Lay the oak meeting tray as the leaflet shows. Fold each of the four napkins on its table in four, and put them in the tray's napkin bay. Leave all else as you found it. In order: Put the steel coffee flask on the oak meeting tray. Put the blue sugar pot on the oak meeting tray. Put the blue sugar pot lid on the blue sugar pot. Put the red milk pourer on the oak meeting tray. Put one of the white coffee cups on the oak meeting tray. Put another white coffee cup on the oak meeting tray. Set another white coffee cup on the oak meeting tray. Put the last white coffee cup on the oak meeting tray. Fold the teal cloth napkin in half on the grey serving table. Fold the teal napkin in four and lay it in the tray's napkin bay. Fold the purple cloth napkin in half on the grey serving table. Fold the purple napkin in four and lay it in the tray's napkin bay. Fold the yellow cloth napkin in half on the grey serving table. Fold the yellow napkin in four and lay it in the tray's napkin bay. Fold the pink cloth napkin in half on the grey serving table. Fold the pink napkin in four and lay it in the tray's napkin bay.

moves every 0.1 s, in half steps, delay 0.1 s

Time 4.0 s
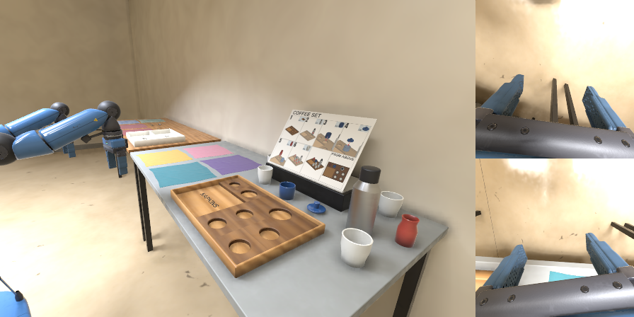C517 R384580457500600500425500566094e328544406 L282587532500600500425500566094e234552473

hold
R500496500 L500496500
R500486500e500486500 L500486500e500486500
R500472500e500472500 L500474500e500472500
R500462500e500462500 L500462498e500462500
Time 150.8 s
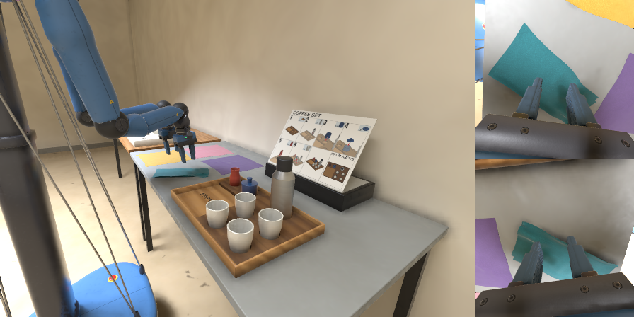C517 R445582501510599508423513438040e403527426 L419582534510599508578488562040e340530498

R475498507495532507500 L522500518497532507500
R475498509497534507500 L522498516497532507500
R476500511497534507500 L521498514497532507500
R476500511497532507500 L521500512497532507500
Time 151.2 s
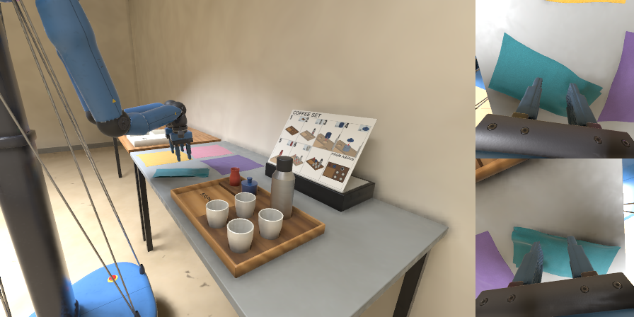C517 R440581503507600503409507460040e403527429 L424581538506600503591493540040e348529502

R478500513497530507500 L521500510497532507500
R478500513499528506500 L518500508499530506500
R484500510499524506500 L513498505499522504500
R489498506499516504500 L509498502499516504500
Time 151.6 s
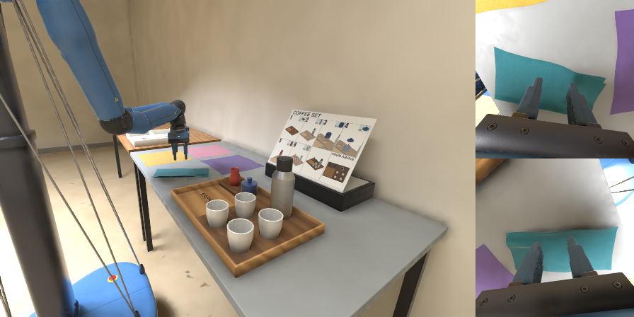C517 R435582506502600500402502482040e403526432 L429582540501600501599498517040e356527505

R495498505500508502500
L500500500500502500500
hold
hold
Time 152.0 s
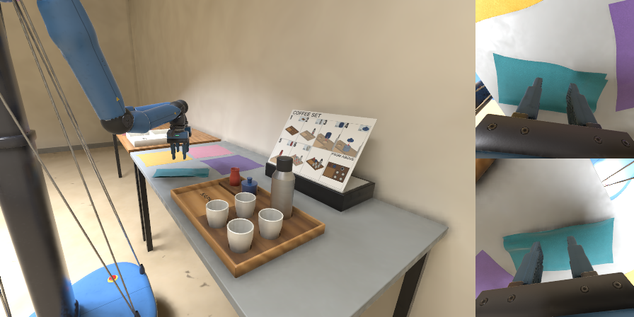C517 R433582507500600500400500490040e403525433 L430582540500600500600500510040e358526506

R498508500 L500508498
R497518505 L499518496
R495530507500498500500 L497530495
R496538511 L495540495500498500500
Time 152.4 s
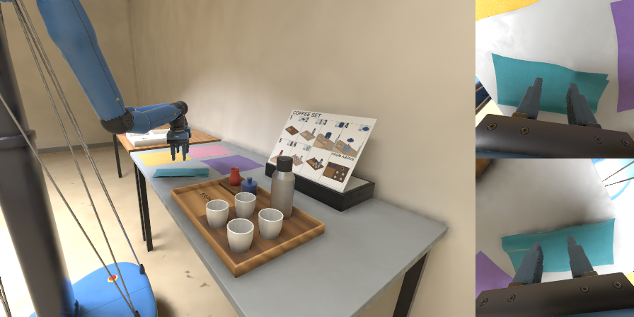C517 R433584508500600500401500490040e403525434 L430584540500600500600500510040e357526506

R495548513 L494548493
R493552516500498500500 L494552491
R495546513 L494548493
R496538509 L497538495500498500500
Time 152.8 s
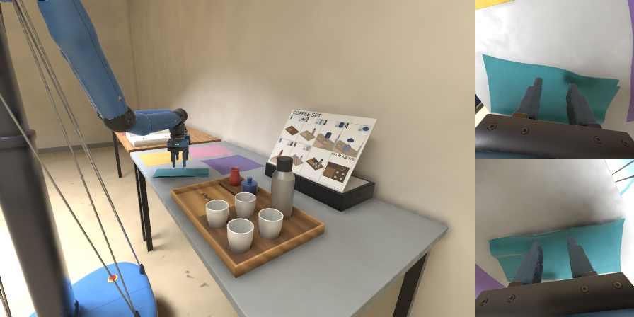C517 R432594510500600499401500489040e404524437 L429594539500600500599500511040e357527506

R497532505 L497530497
R498526502 L500526498
R498524500 L500524498
R500524498 L500524500
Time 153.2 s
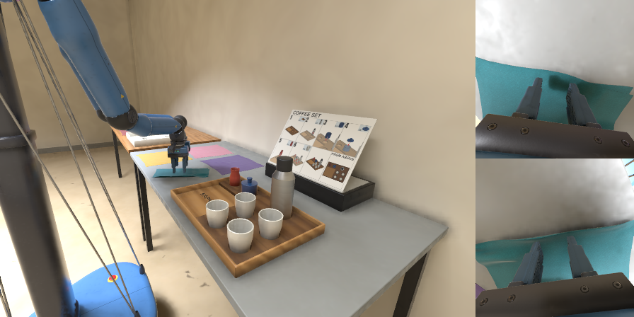C517 R431602512500600499401500488040e405523439 L428602538499600500599501512040e357527506

R500522500 L500522500
R500518500 L500518500
hold
R500502500 L500502500
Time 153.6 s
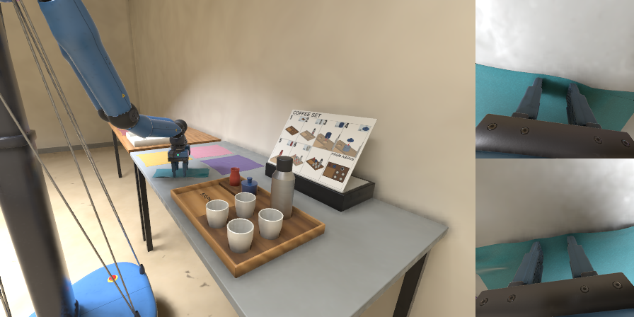C517 R431607512500600499401500488040e405522441 L428606538500600500599500512040e358526506

hold
hold
R500502500500500500496 L500502500500500500496
hold
hold
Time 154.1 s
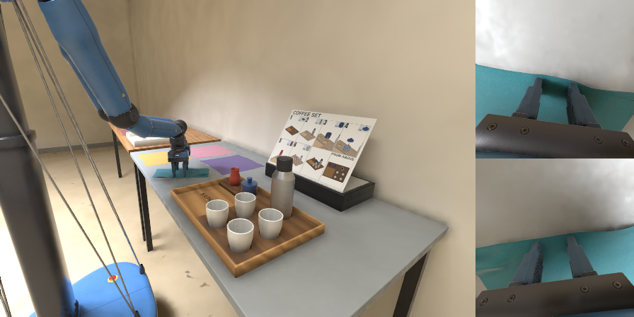C517 R431607512500600500401500488040e405522441 L428607538500600500599500512040e358526506

hold
hold
hold
R500502500500500500496 L498502500500500500496
hold
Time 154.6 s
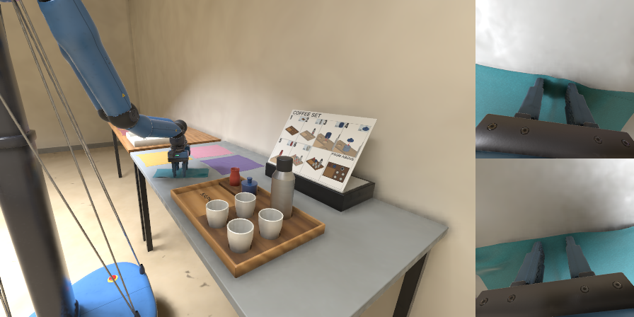C517 R431607512500600500401500488032e405522441 L428607538500600500599500512032e358526506

hold
L500502500
R500502498500500500496 L500502500500500500496
hold
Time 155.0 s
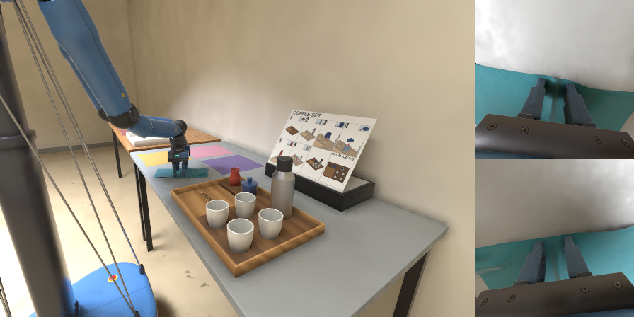C517 R431607512500600500401500488028e405522441 L428607538500600500599500512028e358526506

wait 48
R500502500500500500496 L498502500500500500496
hold
hold
L500502500
hold
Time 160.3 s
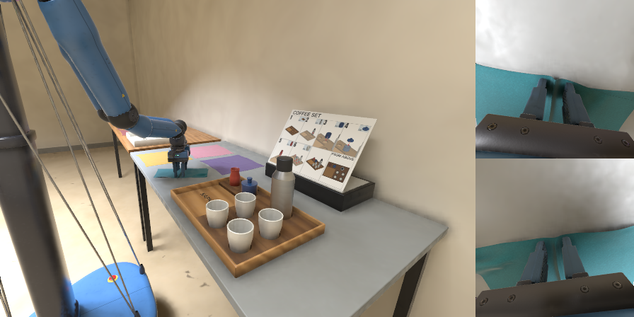C517 R431607512500600500401500488025e405522441 L428607538500600500599500512024e358526506

R500502500500500500497
R500502500500500500490
hold
R502502498498500500509
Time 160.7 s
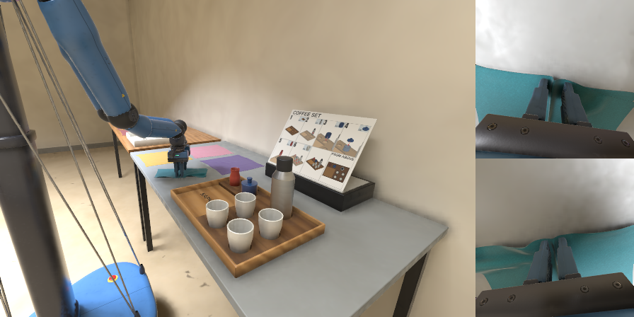C517 R431607512500600500401500488015e405522441 L428607538500600500599500512024e358526506

hold
hold
hold
hold
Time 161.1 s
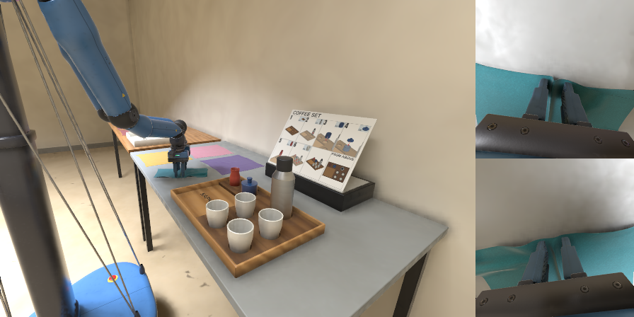C517 R431607512500600500401500488024e405522441 L428607538500600500599500512024e358526506

hold
R500502500
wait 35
R500502500500500500496 L500502500500500500496
hold
hold
hold
hold
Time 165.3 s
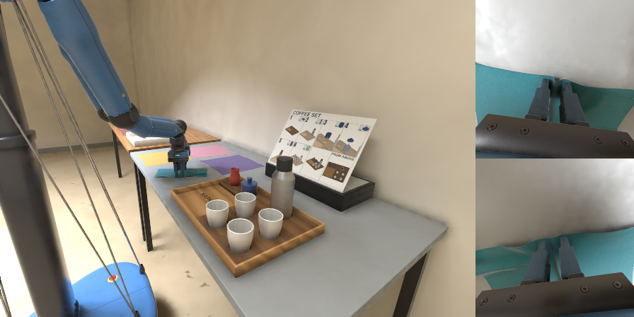C517 R431607512500600500401500488020e405522441 L428606538500600501599499512020e358526506

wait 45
R500502498500500500496 L498504500498500502496
hold
L498504500500500500495
hold
hold
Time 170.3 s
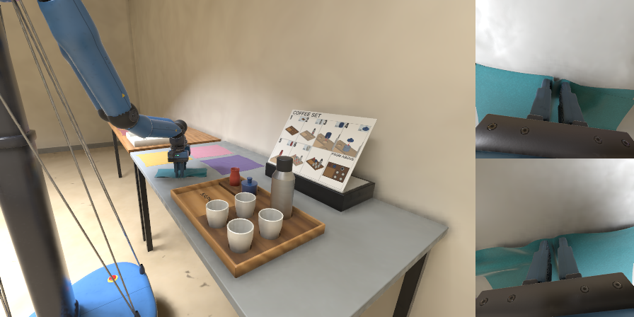C517 R431607512500600500401500488016e405522441 L428606538500600500599500512016e358526506

hold
R500504500500500500496 L498504500500500502496
hold
hold
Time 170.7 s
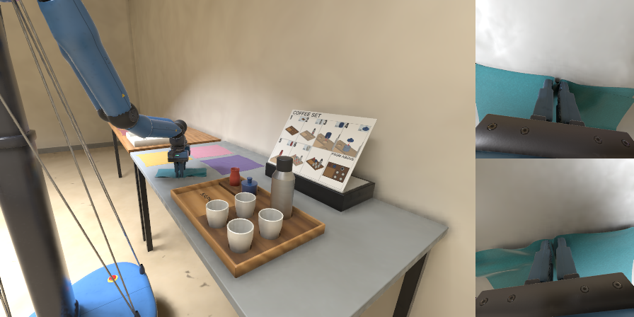C517 R431607512500600500401500488012e405522441 L428606538500600500599500512012e358526506

hold
R500504500500500500496 L498504500500500500496
hold
R500504500500500500497
hold
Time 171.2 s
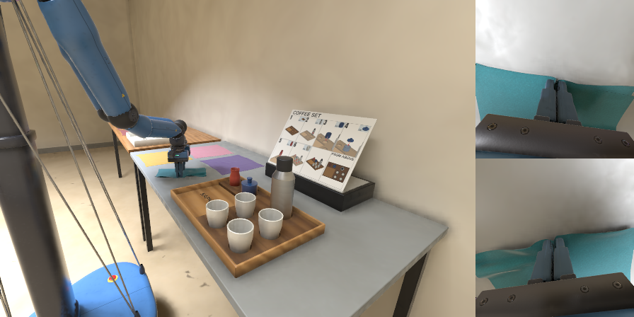C517 R431607512500600500401500488002e405522441 L428606538500600500599500512006e358526506

L498504500500500500495
hold
hold
hold
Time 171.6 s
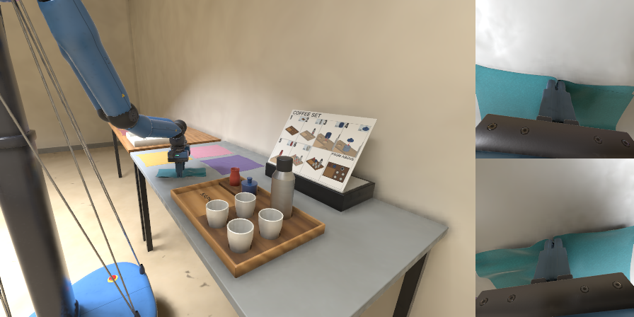C517 R431607512500600500401500488002e405522441 L428606538501600500599499512003e358526506

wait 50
R500494498 L498494500
R500484498 L498484500
R500468500500500498500 L500468500500500498500
R500456500 L500456500
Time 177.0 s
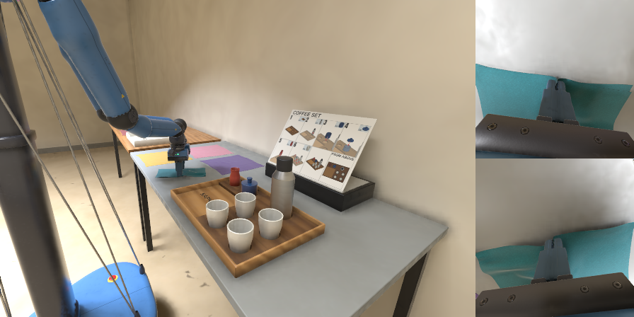C517 R431604512500600500401500488002e405522440 L428604538500600500599499512003e357527506

R500446498499500496500 L500446500502500498500
R500438498 L500438500501500496500
R500434500501500496500 L500434498
R500436500 L500434500500500498500
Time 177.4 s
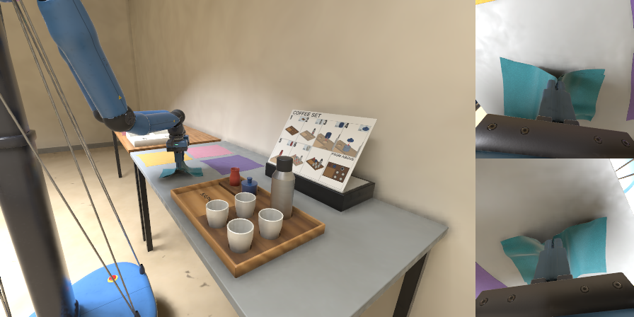C517 R431591512503600500401503488002e403524437 L428591538503600501599497511003e354528504

R500436500499500496500 L500436500499500496500
R500434500499500496500 L500436500499500496500
R500436500499500496500 L500436500502500498500
R503436497499498496500 L502436498502498498500
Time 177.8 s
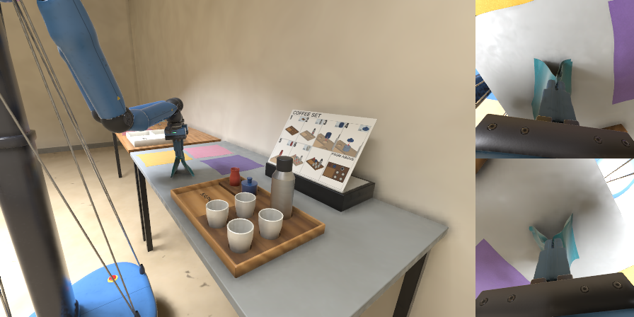C517 R431575512506600501401506488002e402524436 L428575538506600501599494511003e353528504

R512440489499496496500 L510440488501498496500
R522448477501496496500 L519446475499496496500
R538464459501492496500 L532464458499492496500
R552480446500488498500 L541480444501488496500
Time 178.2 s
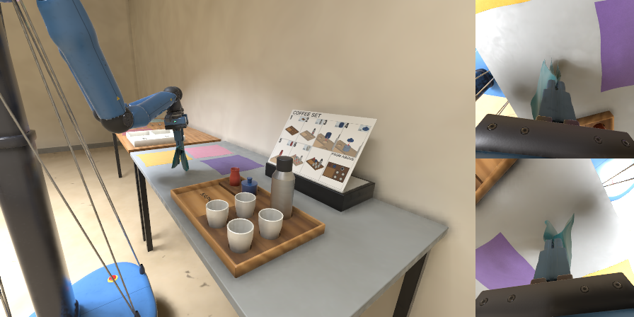C517 R435565508509600502402509485002e403525435 L431564534509600501599491514003e354528504

R558490438500488498500 L546490437502488498500
R560496438501488496500 L549496434500488498500
R560498436499488496500 L549498434499486496500
R560498436499488496500 L547498435501486496500
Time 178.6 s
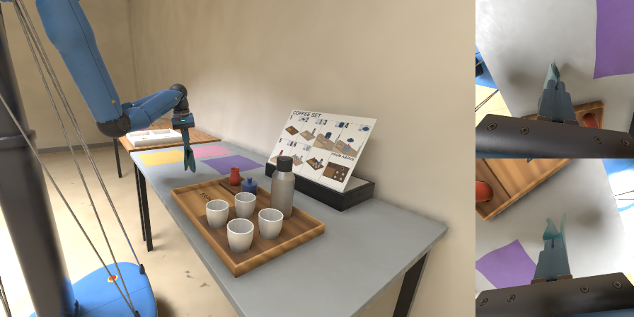C517 R448563494511599503404511476002e404527427 L441563520510599503597489523003e359526501

R560496438499486496500 L547496435501488496500
R558496438500486498500 L547496435499488496500
R560496438502488498500 L549496434499486496500
R560498438501488496500 L551496432502486498500
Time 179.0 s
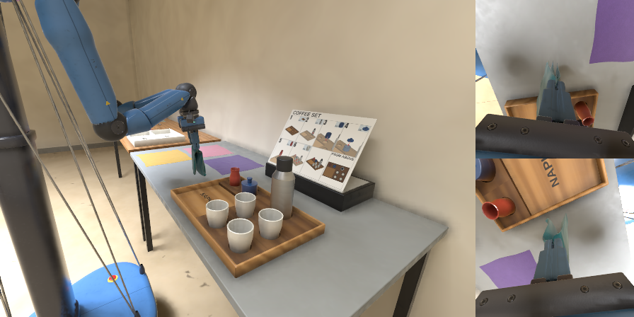C517 R461562481512599504407513466002e405528421 L452562505513599505593486533003e366524498

R560498438501488496500 L549498432502488498500
R560496438499488496500 L549496432499488496500
R558496438499488496500 L547496435499488496500
R555496443502488498500 L546498439502488498500
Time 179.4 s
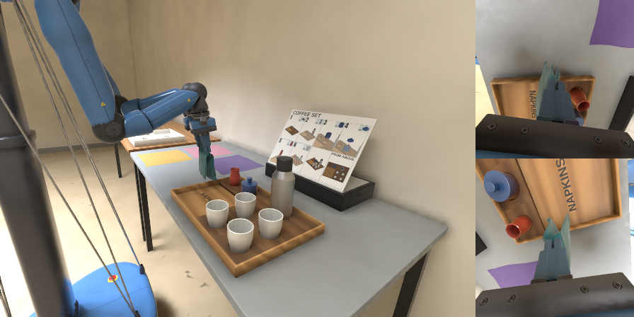C517 R474561467514599506411515458002e406529416 L463561490514599507589485542003e376520492

R551500452502488498500 L540500446502490498500
R545504460500492498500 L537502455500492498500
R538506469500494498500 L534506466500492498500
R535508474500494498500 L531508473500494498500
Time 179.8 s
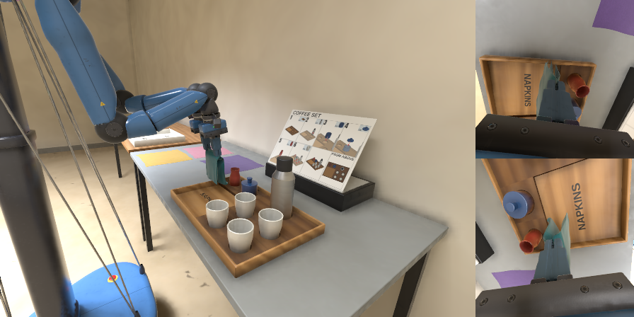C517 R485562456515599508414517451002e410528415 L472562479514599509586483548003e384514487

R534512476 L529512475500496498500
R532514479500496500500 L530514477500496500500
R535514480500496500500 L530514479500496500500
R533514481500496500500 L530512479500496500500
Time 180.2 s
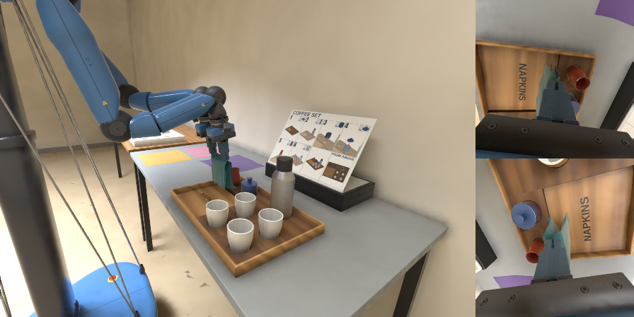C517 R493565451514599509416517448002e413527414 L479565474514599509584483551003e391509484

R526512486 L523512483
R518508490500498498500 L516508488500498498500
R509502494 L509502494
hold
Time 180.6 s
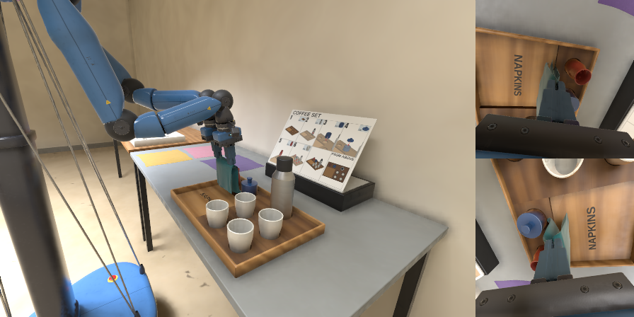C517 R498567448514599509417517447002e417526414 L484567470515598510583483553003e397503481

hold
L498500500
hold
hold
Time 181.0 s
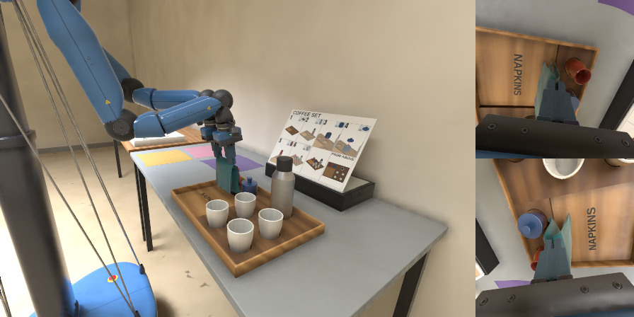C517 R498567448515598509417517447002e417526414 L484567470515598509583482553003e397503481

hold
hold
hold
hold
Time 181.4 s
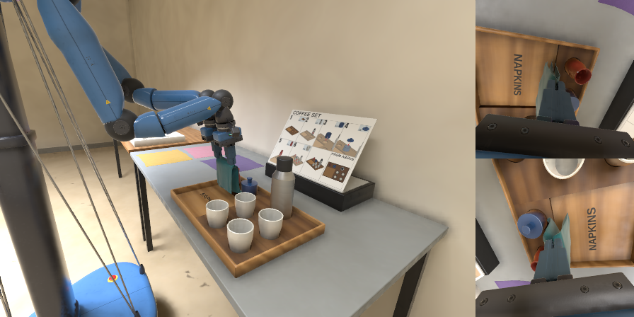C517 R498567448515598509417517447002e417526414 L484567470515598509583482553003e397503481

hold
R500500500
hold
hold
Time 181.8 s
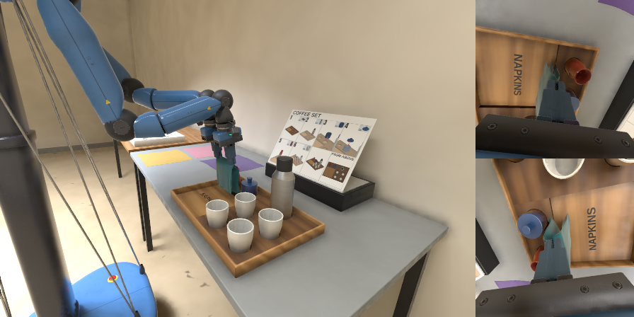C517 R498567448515598509417517447002e417526414 L484567470515598509583482553003e397503481

hold
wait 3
R498500502 L500500502 B500499500
R499500506 L499500506 B499497500
R498500509 L498498509 B498496500
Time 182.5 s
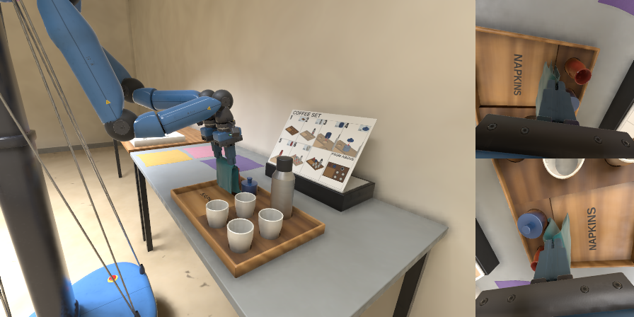C517 R498567449515598509417517447002e417526414 L484567470515598509583482553003e397503481

R498498511 L498498511 B498494500
R497498513 L497500513 B497493500
R497498515 L495500515 B497492500
R496500517 L496500519 B496491500
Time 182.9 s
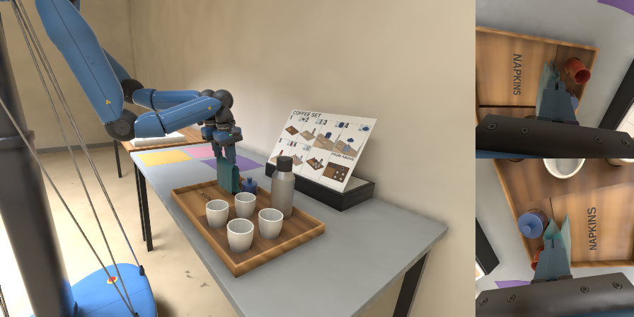C517 R498567448515598509417517446002e418526412 L484567470515598509583483553003e397504479

R496500521 L497498523 B496490500
R497500525 L495498524 B495489500
R495498526 L495500524 B495488500
R493500526 L495500526 B494487500
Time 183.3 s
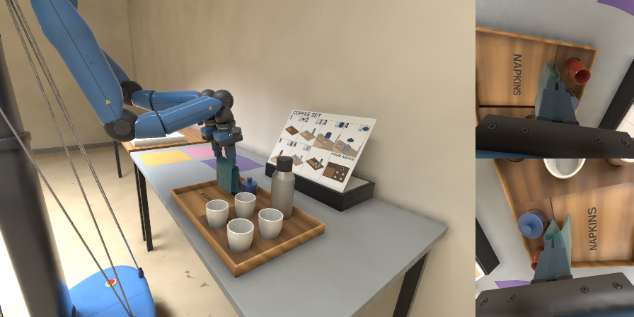C517 R499567449515598509417518447002e419526410 L484567470515598509583483553003e396505477

R493500526 L496498529 B494487500
R494498528 L494500530 B494486500
R495498532 L492500530 B494486500
R495500532 L493500532 B494485500
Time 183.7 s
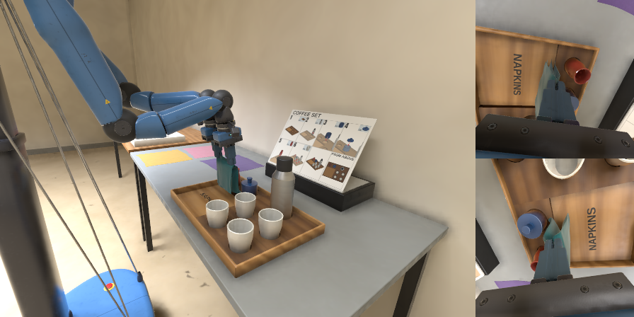C517 R498567448515598509417517447002e421525405 L484567470515598509583482553003e396507474

R495500532 L495498532 B494485500
R495500532 L495500532 B494485500
R495500532 L495500532 B494485500
R494498530 L495500532 B494485500
